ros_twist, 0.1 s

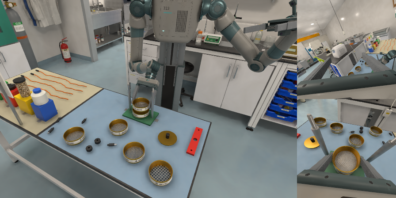R 473 -148 90, 72 -19 -67, -26 -97 0, 104. L 493 361 557, 51 -86 -8, -84 -48 -27, 128. Base. Camera 1293 21 712, -81 -12 -57, -16 99 2

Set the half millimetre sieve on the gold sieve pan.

right_twist: {linear: {x: 0.002, y: -0.005, z: -0.022}, angular: {x: 0.00, y: 0.00, z: 0.00}}
right_gripper: {position: 0.094}
left_twist: {linear: {x: 0.000, y: 0.000, z: 0.000}, angular: {x: 0.00, y: 0.00, z: 0.00}}
left_gripper: {position: 0.128}
cmd_vel: {linear: {x: 0.000, y: 0.000}, angular: {z: 0.00}}
